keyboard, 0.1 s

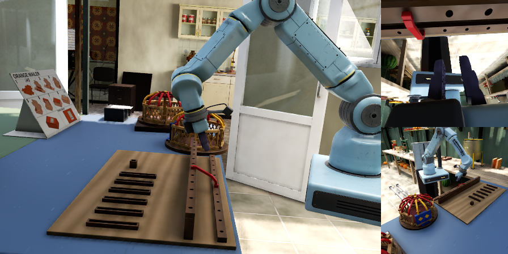R 65 261 954, 36 93 7, -19 0 98, 20. Base. Camera 393, 2 21 98, 100 -7 0

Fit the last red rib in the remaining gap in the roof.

> d1 f5 s17 e3
